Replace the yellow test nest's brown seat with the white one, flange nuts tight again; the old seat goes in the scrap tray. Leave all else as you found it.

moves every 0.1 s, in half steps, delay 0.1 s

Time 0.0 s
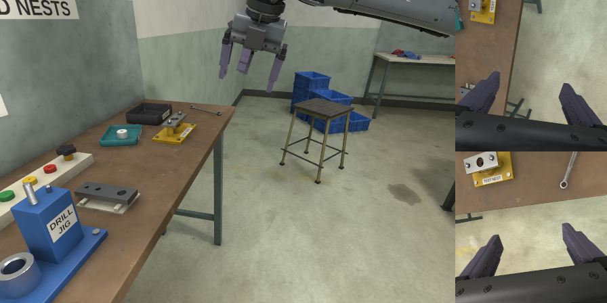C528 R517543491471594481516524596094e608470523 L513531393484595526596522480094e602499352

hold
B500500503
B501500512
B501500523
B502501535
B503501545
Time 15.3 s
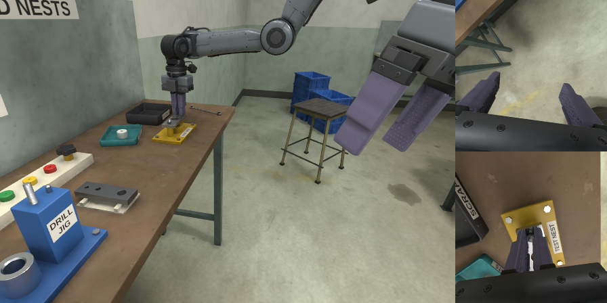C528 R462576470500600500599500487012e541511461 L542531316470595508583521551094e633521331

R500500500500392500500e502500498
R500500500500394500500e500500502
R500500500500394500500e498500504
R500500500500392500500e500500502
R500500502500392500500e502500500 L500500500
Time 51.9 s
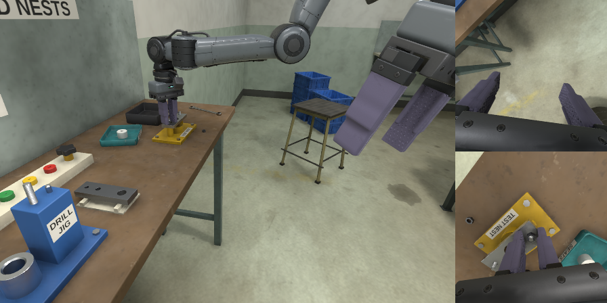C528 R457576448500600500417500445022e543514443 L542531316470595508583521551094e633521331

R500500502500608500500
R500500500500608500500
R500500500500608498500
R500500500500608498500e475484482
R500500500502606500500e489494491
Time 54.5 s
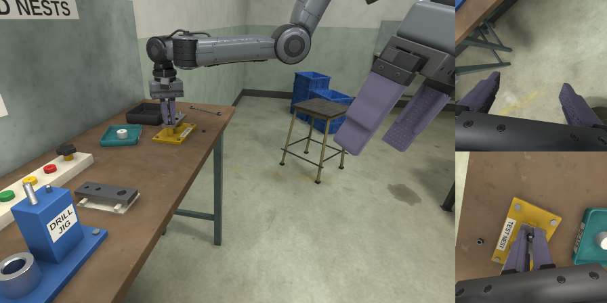C528 R457576448500600500416500445012e547516445 L542531316470595508583521551094e633521331

R500500500500396500500
R500500500500396500500
R500500500500396500500
R500500500500396500500
R500500500500396500500
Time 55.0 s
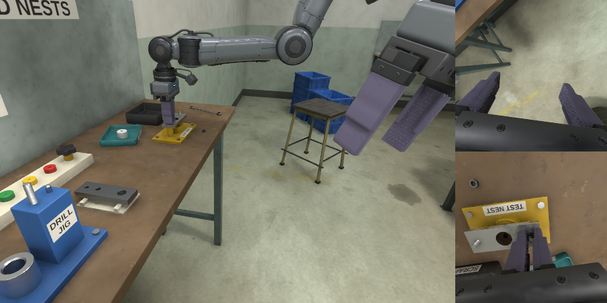C528 R457575448500600500502500400012e548516447 L542531316470595508583521551094e633521331

R500500500500396500500
R500500500500396500500
R500500500500396500500
R500500500500396500500e477490516
R500500500500396500500
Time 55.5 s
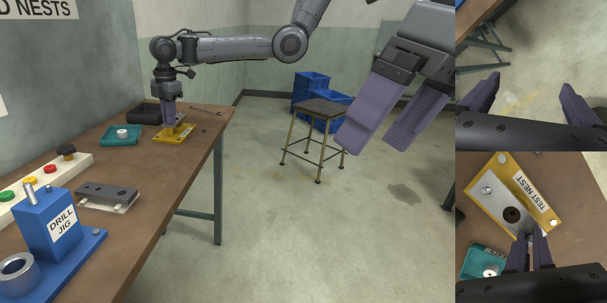C528 R457575448500600500591500458012e544514449 L542531316470595508583521551094e633521331

R500500500502396500500
R500500500500396500500
R500500500500396500500
R500500498500396500500
R500500500500396500500e483488519
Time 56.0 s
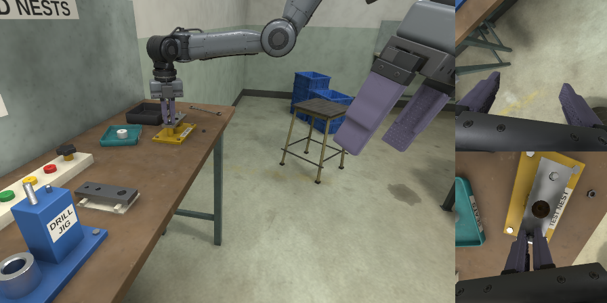C528 R457575448500600500589500545012e537510455 L542531316470595508583522551094e633521331

R500500500500396500500e497496508
R500500500500398500500e498498504
R502500500500406500510e500500502
R502500500500440500500
R500500500500478500500
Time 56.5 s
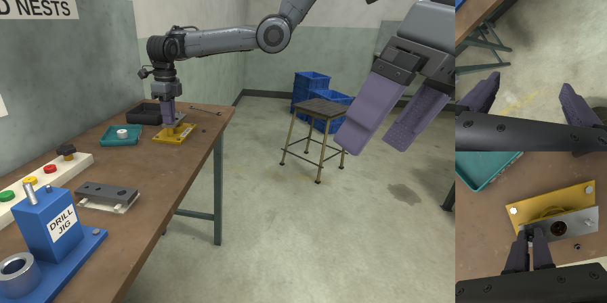C528 R457575448500600500515500599019e536509456 L542531316470595508583522551094e633521331

R500500500
hold
hold
R500500500500500500500
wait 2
R500500500500546500500e517514483
R500500500500594500500
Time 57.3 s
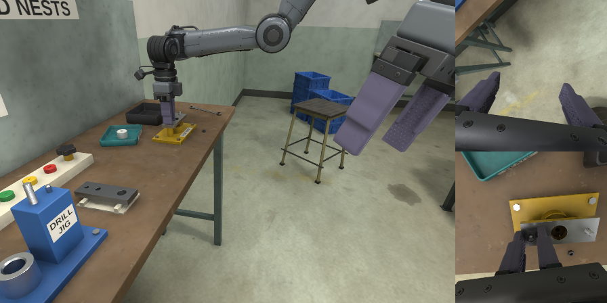C528 R457575449500600500536500593022e537510455 L542531316470595508583521551094e633521331

R502502498500608500500
R500500500500608502500
R500498500500608502500
R500500500500608500500
R500502500502608500500
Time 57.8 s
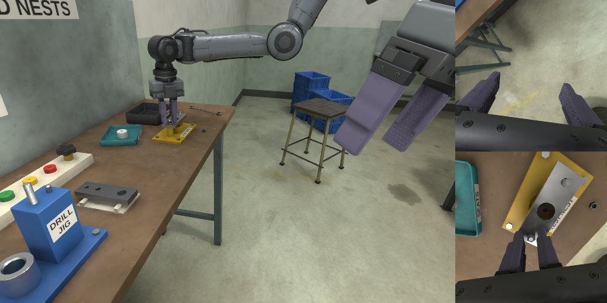C528 R457575448500600500599500515022e544514449 L542531316470595508583521551094e633521331

R500500500502608500500
R500500500500608500500
R500500500500608500500
R500500500500608500500
R500500500500608500500
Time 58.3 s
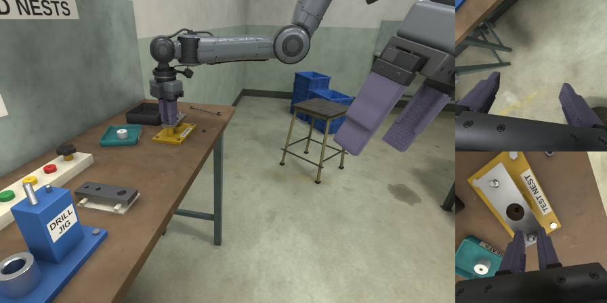C528 R457575448500600500562500421022e547516447 L542531316470595508583521551094e633521331

R500500500500608500500
R500500500502608500500
R500500500502608500500
R498498500500608500500
R498498500500608500500
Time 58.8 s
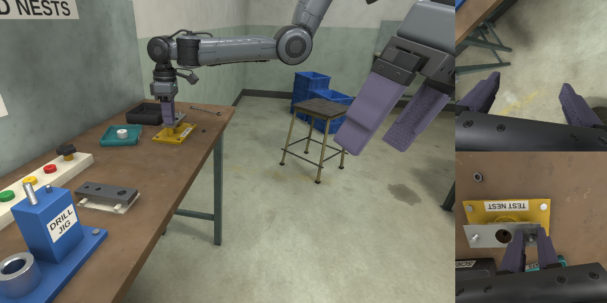C528 R457575448500600500473500404022e547516445 L542531316470595508583521551094e633521331

R500500500500608500500
R500502502500608500500
R500500500500608500500
R500498500502608500500
R500500500502608500500
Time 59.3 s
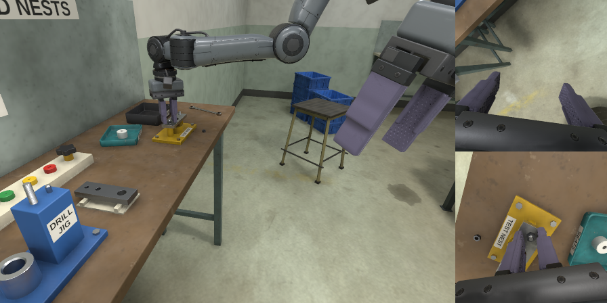C528 R457575448500600500403500475022e543514443 L542531316470595508583522551094e633521331

R500500500500608500500
R500500498500608500500
R500500500500606500500
R500500500500608500500e472482478
R500500500500608498500e485490489
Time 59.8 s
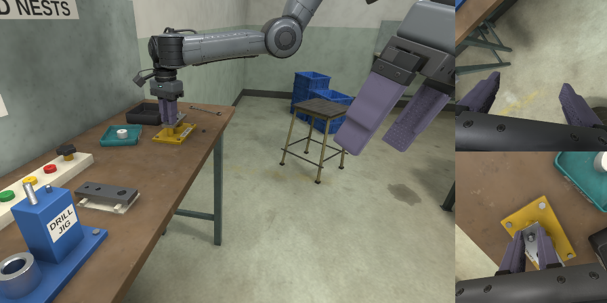C528 R457575448500600500438500579022e536510437 L542531316470595508583522551094e633521331

R500500500500606498500e496498500
R502500502500608500500e500502502
R500500500500600500478e500500496
R498500500500562500500
R498500500502522500500e502500502
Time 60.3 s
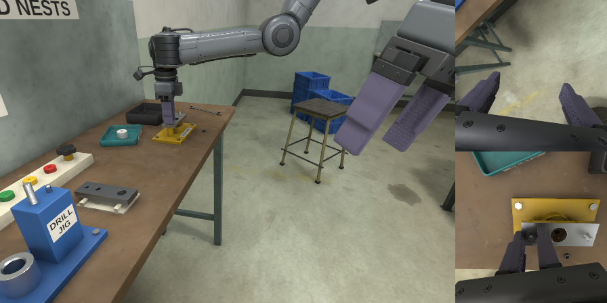C528 R457575448500600500511500599022e535509437 L542531316470595508583522551094e633521331

hold
hold
hold
hold
hold
R500500500500456500500
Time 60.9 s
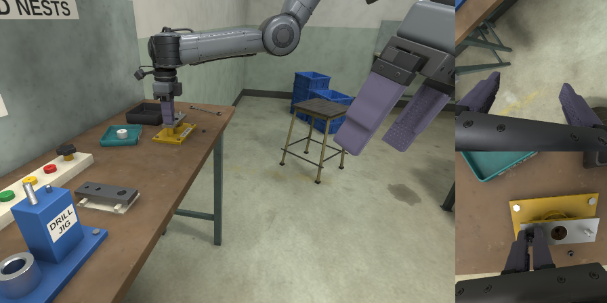C528 R457575448500600500508500600012e536510437 L542531316470595508583522551094e633521331

R500500500500412500500
R500500500500398500500
R500500500500398500500
R500500500500396500500
R500500500500396500500
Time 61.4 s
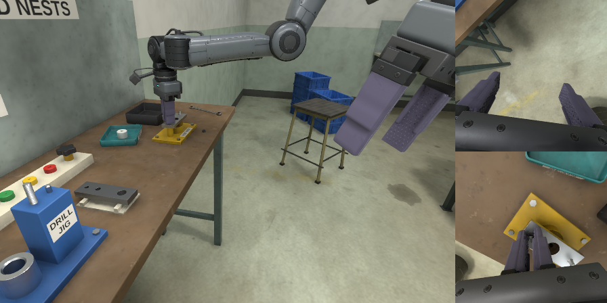C528 R457575448500600500422500563012e542513442 L542531316470595508583521551094e633521331

R500500500500398500500
R500500500500398500500
R500500500500398500500
R500500500500398500500
R500500500500398500500
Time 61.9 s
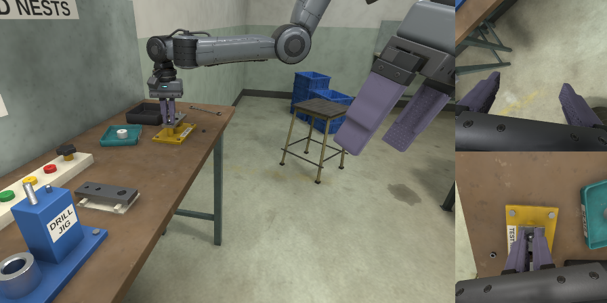C528 R457575448500600500405500469012e547515445 L542531316470595508583521551094e633521331

R500500500500400500500
R500500500500400500500
R500500500500398500500
R500500500500398500500
R500500500500398500500
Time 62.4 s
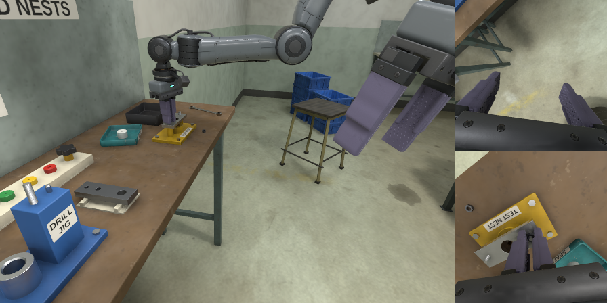C528 R457575448500600500464500407012e548516446 L542531316470595508583521551094e633521331

R500500500500398500500
R500500500500398500500
R500500500500398500500
R500500500500398500500
R500500500500400500500
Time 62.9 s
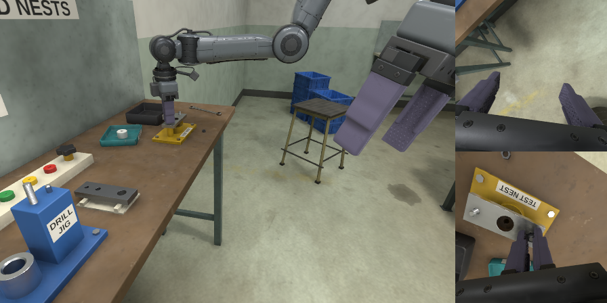C528 R457575448500600500558500418012e546515448 L542531316470595508583521551094e633521331

R500500500500400500500e477490514
R500500500500398500500
R500500500500398500500
R500500500500398500500
R500500498500398500500
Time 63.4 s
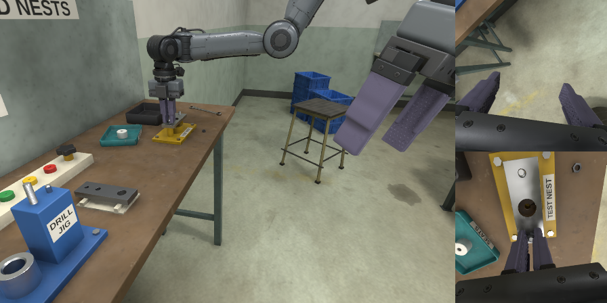C528 R457575449500600500600500503012e539512453 L542531316470595508583522551094e633521331

R500500500500398500500e480486522
R500500500500398500500e491494511
R500500500500400500500e496498504
R500500500500400500500e500500502
R500500500500398500500e502500498
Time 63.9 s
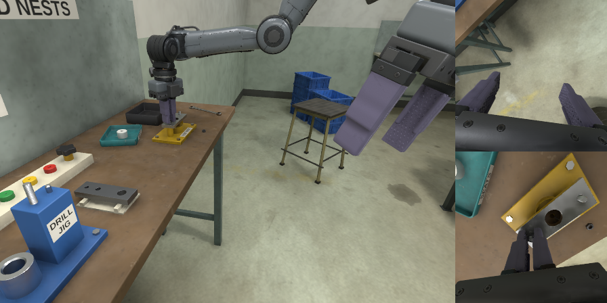C528 R457575448500600500553500585012e536510455 L542531316470595508583522551094e633521331

R502500500500406500510e504502496
R502500500500442500500
R502500500500480500500
hold
R500500500500500500500
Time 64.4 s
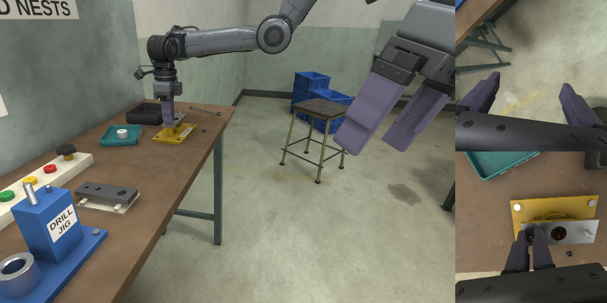C528 R457575448500600500510500600022e536510456 L542531316470595508583521551094e633521331

hold
hold
hold
hold
R500500500500546500500
R500500500500592500500
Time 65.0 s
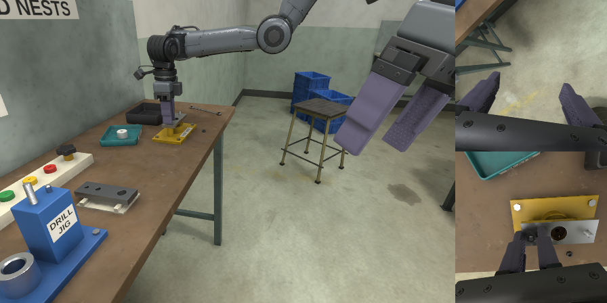C528 R457575449500600500534500594022e537510455 L542531316470595508583522551094e633521331

R502500498500608500500
R502500500500610500500
R500500500500608500500
R500500500500608500500
R500500500502608500500
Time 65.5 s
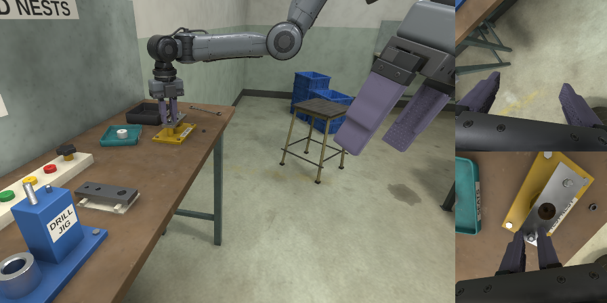C528 R457575448500600499596500528022e544514449 L542531316470595508583521551094e633521331

R500500500502608500500
R500500500500606502500
R500500502500608502500
R500500500500608500500
R498498498500608500500
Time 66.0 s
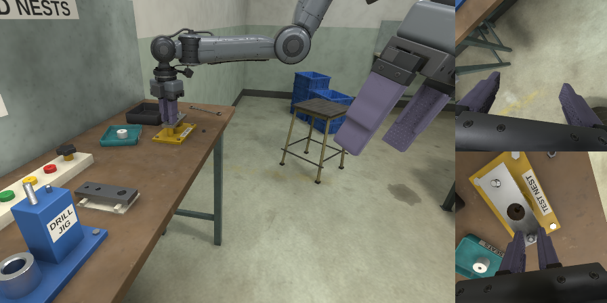C528 R457575448500600500572500431022e548516447 L542531316470595508583521551094e633521331

R498500500502608500500
R500502502500608500500
R500500502500608500500
R500498498500608500500
R500500500500606500500
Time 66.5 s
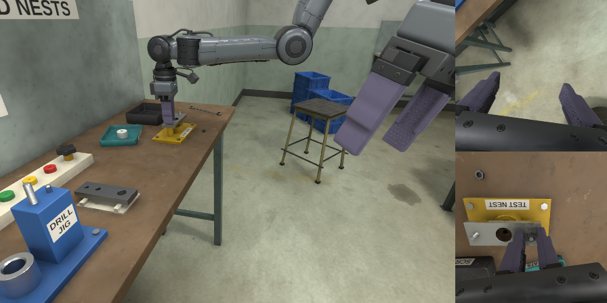C528 R457575448500600500476500403022e547516446 L542531316470595508583522551094e633521331

R500500500500608500500
R500500500500608500500
R500500500500608500500
R500500500500608498500e473488488
R500500500500608498500
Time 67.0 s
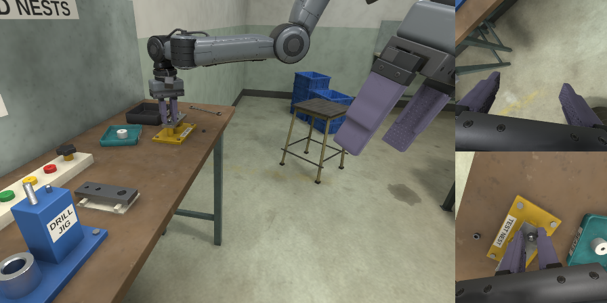C528 R457575448500600499404500472022e543514443 L542531316470595508583521551094e633521331

R498498500502608500500
R500500500502608500500
R500500500500608500500
R500500498500606500500e483488483
R500500500500606500500e496496496
